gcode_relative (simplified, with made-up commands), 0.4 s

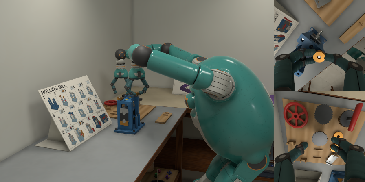R 554 -412 919, 0 0 -100, -100 8 0, 62, tips 0 -40 145, 12 39 146, -12 39 146. L 434 -89 973, 0 1 -100, -91 -41 -1, 19, tips 0 19 129, 12 -16 130, -12 -16 130. Base. Camera 313 1592 1369, 7 -97 -22, -100 -7 -1

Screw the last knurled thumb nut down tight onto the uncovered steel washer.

T1 G91 G1 X0.0 Y0.0 Z0.0 A0.0 B0.0 C0.0 S62.3
T2 G91 G1 X0.0 Y0.0 Z0.0 A0.1 B0.3 C-49.8 S4.1
T2 M100 (thumb) 0.0 1.8 0.0
T2 M100 (middle) 0.0 -1.0 0.1
